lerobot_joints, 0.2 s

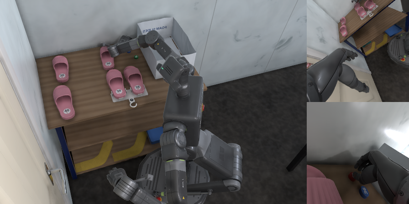R joints 100 52 -127 61 -137 95 -56, 501 -675 29, -14 -58 -80, -19 -78 59, 9, tips 15 37 123, 21 61 125, 4 61 126, -12 62 122, -28 64 109. L joints -34 67 88 115 121 -109 -37, 240 452 215, -1 2 -100, -56 83 2, 96, tips 15 11 123, 21 -105 125, 4 -104 125, -13 -105 121, -28 -103 103. Torso joints 187. Base. Camera 66 992 1487, 8 -63 -78, -98 -18 5
{"right_j1.pos": 100.2, "right_j2.pos": 52.0, "right_j3.pos": -127.1, "right_j4.pos": 60.6, "right_j5.pos": -136.9, "right_j6.pos": 95.1, "right_j7.pos": -55.9, "right_grip.pos": 10, "right_thumb_x.pos": 15.1, "right_thumb_y.pos": 36.8, "right_thumb_z.pos": 123.2, "right_index_x.pos": 21.0, "right_index_y.pos": 61.4, "right_index_z.pos": 125.4, "right_middle_x.pos": 4.1, "right_middle_y.pos": 61.3, "right_middle_z.pos": 125.5, "right_ring_x.pos": -12.4, "right_ring_y.pos": 61.8, "right_ring_z.pos": 121.8, "right_little_x.pos": -27.6, "right_little_y.pos": 63.7, "right_little_z.pos": 109.5, "left_j1.pos": -34.1, "left_j2.pos": 67.3, "left_j3.pos": 87.7, "left_j4.pos": 114.7, "left_j5.pos": 120.8, "left_j6.pos": -109.1, "left_j7.pos": -37.1, "left_grip.pos": 100, "left_thumb_x.pos": 15.1, "left_thumb_y.pos": 10.9, "left_thumb_z.pos": 123.1, "left_index_x.pos": 21.1, "left_index_y.pos": -104.6, "left_index_z.pos": 124.6, "left_middle_x.pos": 3.6, "left_middle_y.pos": -104.5, "left_middle_z.pos": 125.2, "left_ring_x.pos": -12.9, "left_ring_y.pos": -104.7, "left_ring_z.pos": 121.1, "left_little_x.pos": -27.8, "left_little_y.pos": -103.2, "left_little_z.pos": 102.9, "t1.pos": 186.9, "forward.pos": 0.0, "left.pos": 0.0, "turn_left.pos": 0.0}

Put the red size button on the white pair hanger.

{"right_j1.pos": 100.1, "right_j2.pos": 50.6, "right_j3.pos": -126.6, "right_j4.pos": 60.3, "right_j5.pos": -136.2, "right_j6.pos": 96.2, "right_j7.pos": -56.1, "right_grip.pos": 22, "right_thumb_x.pos": 15.1, "right_thumb_y.pos": 24.4, "right_thumb_z.pos": 126.2, "right_index_x.pos": 21.0, "right_index_y.pos": 60.7, "right_index_z.pos": 125.7, "right_middle_x.pos": 4.1, "right_middle_y.pos": 61.4, "right_middle_z.pos": 125.6, "right_ring_x.pos": -12.5, "right_ring_y.pos": 62.3, "right_ring_z.pos": 121.8, "right_little_x.pos": -27.6, "right_little_y.pos": 63.7, "right_little_z.pos": 109.5, "left_j1.pos": -34.0, "left_j2.pos": 67.3, "left_j3.pos": 87.8, "left_j4.pos": 114.7, "left_j5.pos": 120.8, "left_j6.pos": -109.1, "left_j7.pos": -37.1, "left_grip.pos": 100, "left_thumb_x.pos": 15.0, "left_thumb_y.pos": 11.0, "left_thumb_z.pos": 123.1, "left_index_x.pos": 21.1, "left_index_y.pos": -104.6, "left_index_z.pos": 124.7, "left_middle_x.pos": 3.7, "left_middle_y.pos": -104.5, "left_middle_z.pos": 125.1, "left_ring_x.pos": -12.9, "left_ring_y.pos": -104.8, "left_ring_z.pos": 121.1, "left_little_x.pos": -27.8, "left_little_y.pos": -103.5, "left_little_z.pos": 103.2, "t1.pos": 186.8, "forward.pos": 0.0, "left.pos": 0.0, "turn_left.pos": 0.0}
